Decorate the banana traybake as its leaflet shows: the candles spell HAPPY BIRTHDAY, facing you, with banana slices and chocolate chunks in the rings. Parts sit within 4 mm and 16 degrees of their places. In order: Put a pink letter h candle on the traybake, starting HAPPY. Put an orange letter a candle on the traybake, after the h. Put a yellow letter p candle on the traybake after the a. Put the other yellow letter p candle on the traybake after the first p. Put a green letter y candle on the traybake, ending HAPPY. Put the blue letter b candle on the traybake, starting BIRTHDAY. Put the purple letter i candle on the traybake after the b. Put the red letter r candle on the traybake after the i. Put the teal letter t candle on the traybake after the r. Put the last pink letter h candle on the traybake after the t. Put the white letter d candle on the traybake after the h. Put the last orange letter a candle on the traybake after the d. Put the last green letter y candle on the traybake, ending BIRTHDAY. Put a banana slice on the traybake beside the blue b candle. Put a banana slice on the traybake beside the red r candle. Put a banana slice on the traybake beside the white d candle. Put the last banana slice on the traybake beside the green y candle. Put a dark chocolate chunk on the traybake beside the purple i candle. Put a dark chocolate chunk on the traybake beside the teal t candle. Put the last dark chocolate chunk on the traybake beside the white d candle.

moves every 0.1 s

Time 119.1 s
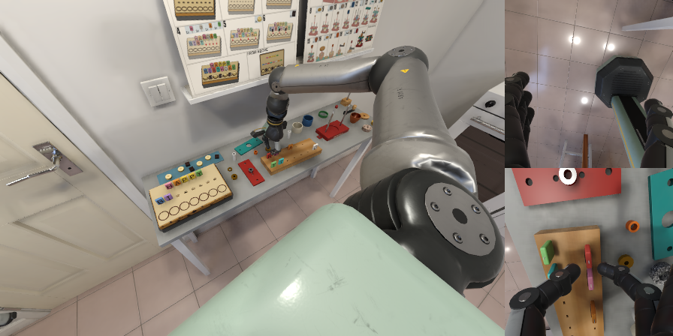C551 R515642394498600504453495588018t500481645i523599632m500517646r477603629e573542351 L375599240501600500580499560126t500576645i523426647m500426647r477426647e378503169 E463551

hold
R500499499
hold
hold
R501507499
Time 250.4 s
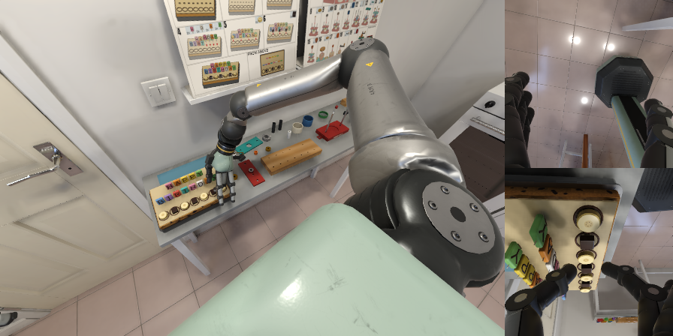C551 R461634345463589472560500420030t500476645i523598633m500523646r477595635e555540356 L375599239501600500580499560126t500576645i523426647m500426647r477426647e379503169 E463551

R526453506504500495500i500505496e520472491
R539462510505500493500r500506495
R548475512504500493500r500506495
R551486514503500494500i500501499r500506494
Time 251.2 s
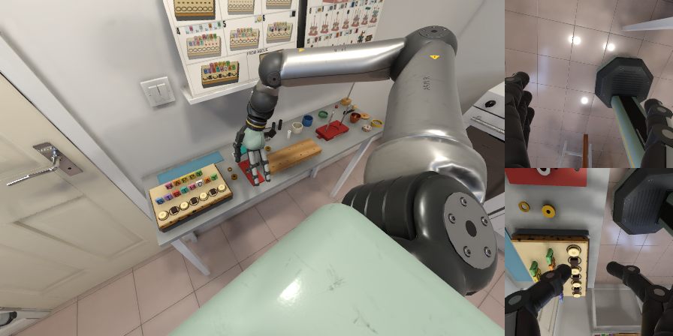C551 R488619354474594480561500420040t500470645i523603629m500528646r477600631e577533348 L375599240501600500580499560126t500576645i523426647m500426647r477426647e378503169 E463551

Rr500504497
R501499499
Rr500502498
hold
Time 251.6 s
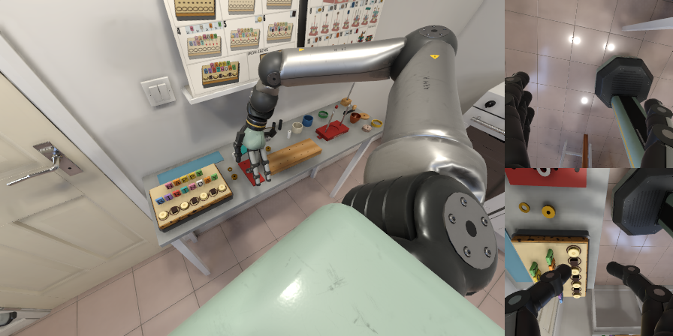C551 R488619354474595480561500420040t500470645i523603629m500528646r477603629e577533348 L375599240501600500580499560126t500576645i523426647m500426647r477426647e378503169 E463551

hold
hold
hold
hold
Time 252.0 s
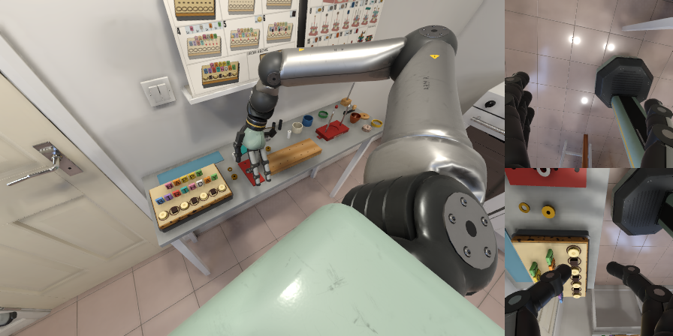C551 R488619354474595480561500420040t500470645i523603629m500528646r477603629e577533348 L375599240501600500580499560126t500576645i523426647m500426647r477426647e378503169 E463551

hold
hold
hold
hold
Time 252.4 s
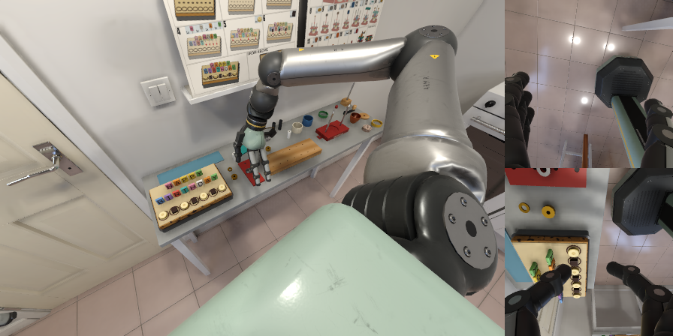C551 R488619354474595480561500420040t500470645i523603629m500528646r477603629e577533348 L375599240501600500580499560126t500576645i523426647m500426647r477426647e378503169 E463551

done
